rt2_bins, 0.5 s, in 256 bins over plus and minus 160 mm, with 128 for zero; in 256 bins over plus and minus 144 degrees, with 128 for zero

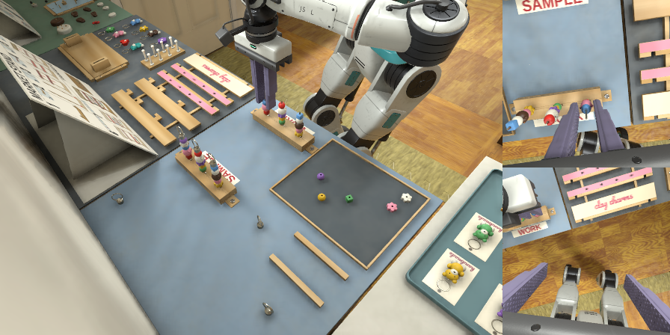R 367 68 262, 0 0 -100, 0 -100 0, 128. L 465 243 64, 0 0 -100, 41 -91 0, 25. Base. Camera 650 843 565, -13 -63 -77, -95 30 -8

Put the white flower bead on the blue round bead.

0 128 128 128 128 128 128 0 115 152 182 128 128 129 205 128 128 128
